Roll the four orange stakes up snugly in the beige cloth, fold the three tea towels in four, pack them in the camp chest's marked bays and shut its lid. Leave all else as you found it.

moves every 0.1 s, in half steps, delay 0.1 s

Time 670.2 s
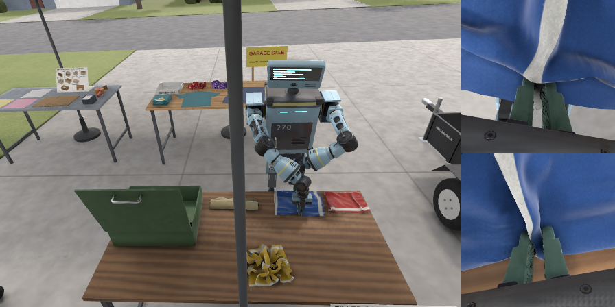C534 R589818549499600495600501490011e540727598 L593818594498600500401498513010e657720589

hold
R497504500 L501504502500500500496
R497500500 L501498502
R497490500 L503488500
R497478500500500500492 L500478500500500500497
R500462500 L498464501
R500450500500500500497 L500450503
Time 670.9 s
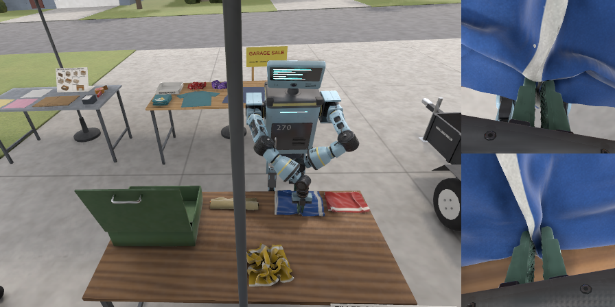C534 R589815549499600495600501490008e538723596 L593814594498600500401498513008e659717589

R498440501 L500438500502500499497
R498440501 L500440500
R500462500 L500462500
hold
hold
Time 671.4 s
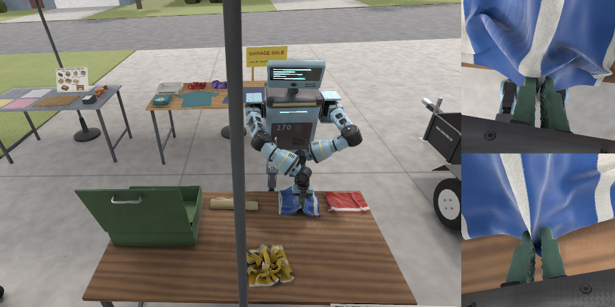C534 R589801549499600495600501490009e534715595 L593801594498600500401498513007e661709589

R500502500
hold
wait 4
R500502500
hold
hold
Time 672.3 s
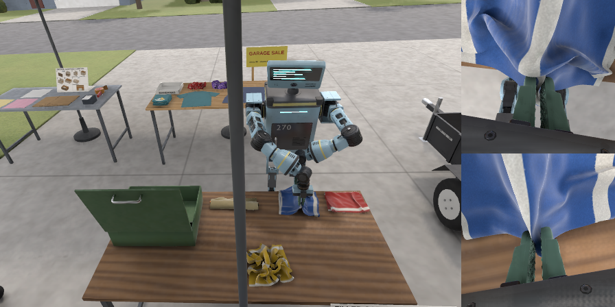C534 R589802549499600495600501490009e534716595 L593801594499600500401499513007e661709588

hold
R500488500 L500486500e500484500
R500472497 L500470497
R500450494 L499450496
R499442496 L499440496
R499434493 L499434493
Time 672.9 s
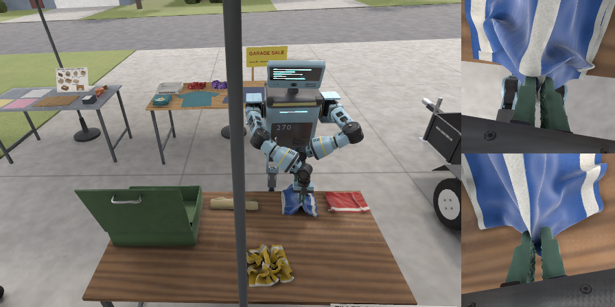C534 R589792548499600495600501490009e533710594 L593791593498600500401498514007e663703589

R498434494 L499434493
R498438494 L502436493
R498442494501502502500 L505442493
R495452494501510502500 L513452491500510500500
R492464494500520500500 L519464489500520500500
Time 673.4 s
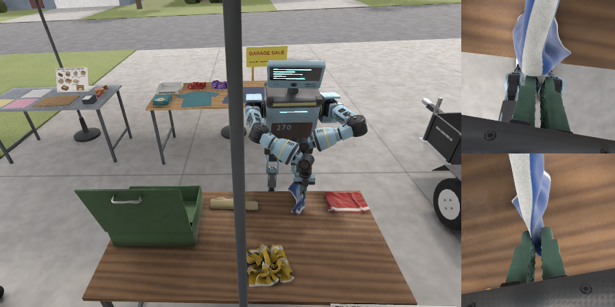C534 R588776546498600495599501487009e531701594 L595775591498600500401498517007e667693590

R490472495500526500500 L524472488502526499500e525480508
R489478496500526500500 L525478486502526499500e525482508
R488484495500526500500 L525484484500526500500
R488488495500526500500 L527490482500526500500
R489492493500526500500 L527492479500526500500
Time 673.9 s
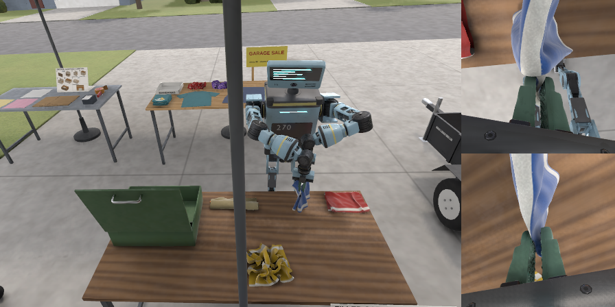C534 R586771545497600495594501466009e529698594 L601770588498600500407498538007e673690592

R489496493500526500500 L526494475502526499500
R489498493500524500500 L523496475502524499500
R489496493500524500500 L523498475500524500500
R491496492500526500500 L523498472500526500500
R491496492500526500500 L524496469500526500500
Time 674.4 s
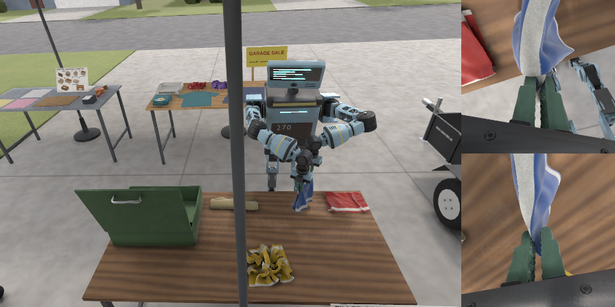C534 R582769543496600496582501442009e528697595 L608768580499600501421498561007e681691594

R491498492500526500500 L522496468500526500500
R491498492500526500500 L522496468500526500500
R493496492500526500500 L521496466500526500500
R493496492500526500500 L521496463500526500500
R493496492500524500500 L520498462500526500500
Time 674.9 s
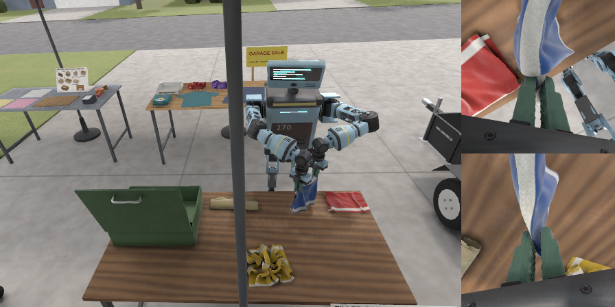C534 R580768541496600497565501424009e529696595 L614767571499600501438498578007e684692595

R495498494500524500500 L520498462500526500500
R496496493500526500500 L519496460499526498500
R498496491500526500497 L517496459499526498500
R498496491500526500500 L515496459500526500500
R496498493500526500500 L515496459500524500500
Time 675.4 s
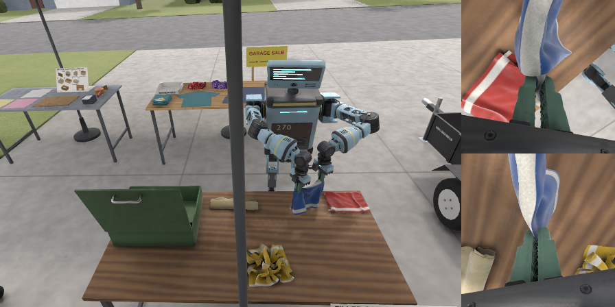C534 R579767539495600498545501411003e530697595 L619766560499600501459498591007e685694595

R498496491500526500500 L513496454500524500500
R501496492500526500500 L513496454500526500500
R501496492500526500500 L513496454500526500500
R501498492500526500500 L512496453499526498500
R502498490500526500500 L509496452499526498500
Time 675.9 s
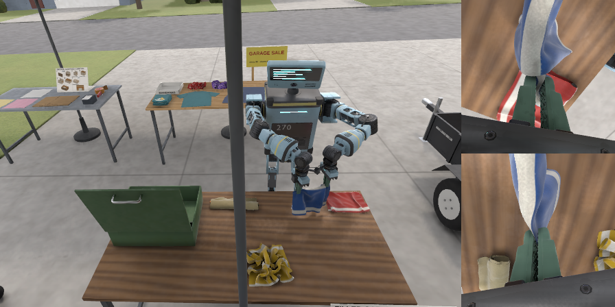C534 R579766537495600500522501402003e533697595 L622765547499600501482498598008e682696593

R505496490500526500500 L508496451500526500500
R505496490500526500500 L508496451500526500500
R505496490500524500500 L509498452500526500500
R503498492500520500500 L506498461500520500500
R503498495500514500500 L505496472499514498500
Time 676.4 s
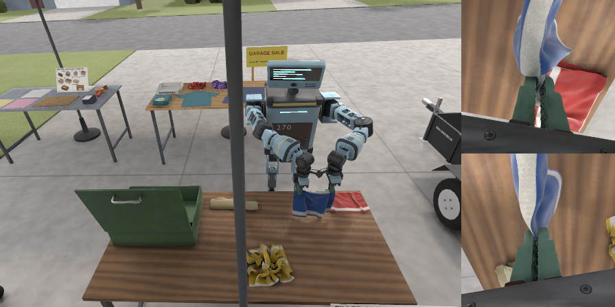C534 R580765534495600501501501400003e537698595 L624765536500600502503498600008e676698591

R503500497500508500500 L501498486499508498500
hold
hold
hold
R499498498
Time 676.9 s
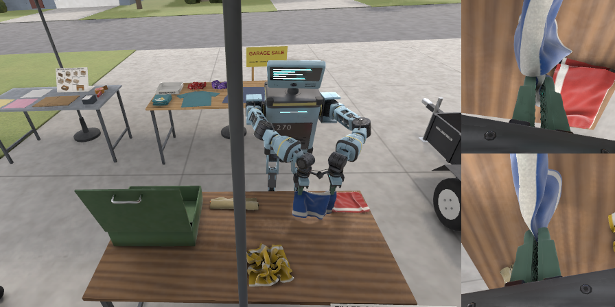C534 R580765534495600501496501400003e539699595 L625764533500600501508499600008e673699590

hold
hold
hold
hold
hold
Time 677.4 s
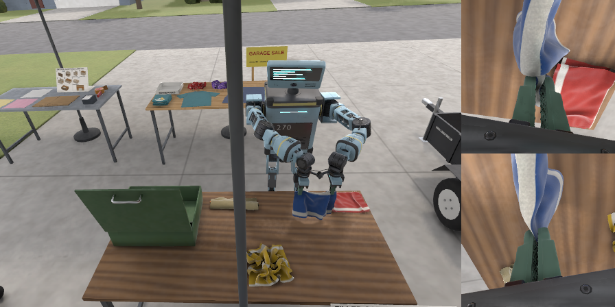C534 R580765534495600501496501400003e539699595 L625764533500600501508499600008e673699590

hold
hold
hold
hold
hold
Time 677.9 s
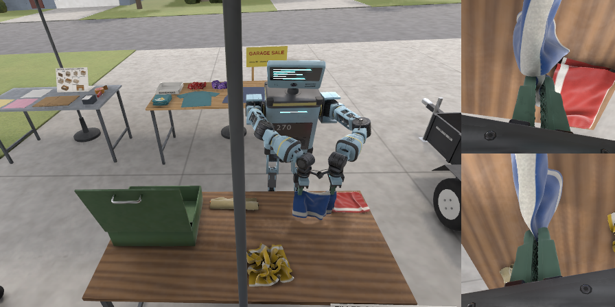C534 R580765534495600501496501400003e539699595 L625764533500600501508499600008e673699590

hold
hold
hold
hold
hold
hold
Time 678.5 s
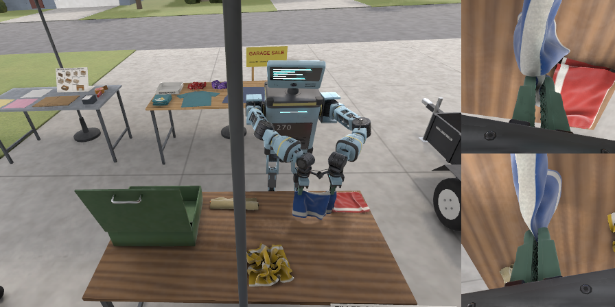C534 R580765534495600501496501400003e539699595 L625764533500600501508499600008e673699590

hold
B501502500
B502506500
B503511500
B504515500
L504500499 B505520500
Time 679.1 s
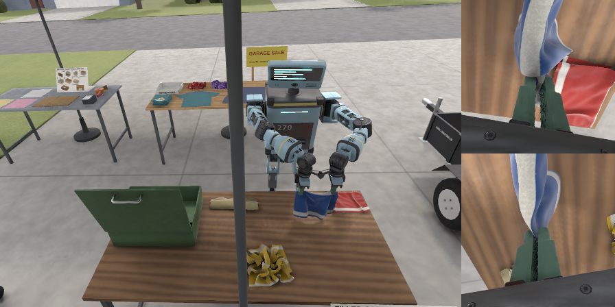C534 R583765533495600501496501400003e543699594 L627764532500600501508499600008e677699589

B507524500
B508528500
B509531500
B510533499
B510535499
